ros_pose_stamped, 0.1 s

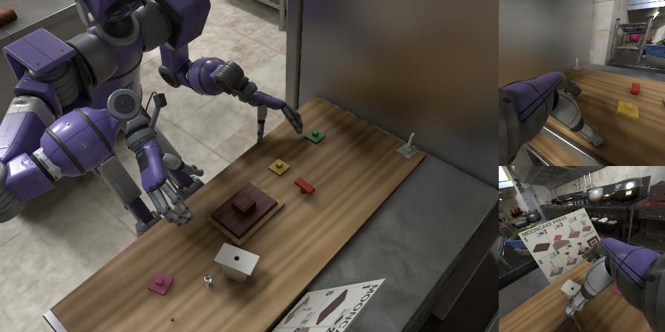R 501 -184 232, 61 36 -70, 53 -85 2, 96, tips 15 -12 123, 21 106 124, 4 106 125, -13 107 122. L 420 218 36, 55 -34 -76, -73 -65 -24, 96, tips 23 10 124, 21 -106 124, 4 -106 125, -13 -107 122. Base. Camera 988 -534 973, -45 49 -75, 77 64 -5
right_pose: {position: {x: 0.5011, y: -0.1835, z: 0.2323}, orientation: {x: -0.886, y: -0.257, z: -0.374, w: 0.095}}
right_gripper: {position: 0.0960}
right_thumb: {thumb_x: 0.0150, thumb_y: -0.0120, thumb_z: 0.1231}
right_index: {index_x: 0.0211, index_y: 0.1056, index_z: 0.1242}
right_middle: {middle_x: 0.0039, middle_y: 0.1063, middle_z: 0.1253}
right_ring: {ring_x: -0.0125, ring_y: 0.1067, ring_z: 0.1216}
left_pose: {position: {x: 0.4203, y: 0.2181, z: 0.0362}, orientation: {x: 0.839, y: -0.420, z: 0.345, w: 0.031}}
left_gripper: {position: 0.0960}
left_thumb: {thumb_x: 0.0230, thumb_y: 0.0101, thumb_z: 0.1239}
left_index: {index_x: 0.0211, index_y: -0.1057, index_z: 0.1242}
left_middle: {middle_x: 0.0040, middle_y: -0.1062, middle_z: 0.1253}
left_ring: {ring_x: -0.0126, ring_y: -0.1069, ring_z: 0.1215}
base: {forward: 0.0000, left: 0.0000, turn_left: 0.000}

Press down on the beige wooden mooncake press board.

right_pose: {position: {x: 0.5019, y: -0.1837, z: 0.2313}, orientation: {x: -0.886, y: -0.257, z: -0.374, w: 0.095}}
left_pose: {position: {x: 0.4215, y: 0.2171, z: 0.0263}, orientation: {x: 0.840, y: -0.420, z: 0.343, w: 0.019}}
left_thumb: {thumb_x: 0.0070, thumb_y: 0.0141, thumb_z: 0.1209}
base: {forward: 0.0000, left: -0.0005, turn_left: -0.001}
